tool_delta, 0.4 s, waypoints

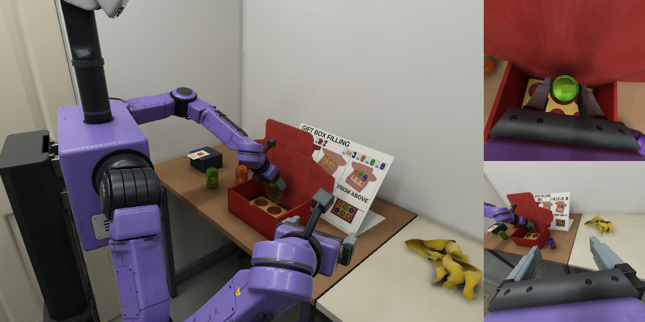R 149 374 479, 46 35 82, 87 -1 -49, 94. L 128 581 1025, 48 77 42, 65 0 -76, 52. Base. Camera 1565, 0 43 90, 100 -1 0

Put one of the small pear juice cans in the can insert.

R500500500 L463500544500500500490 B500500500
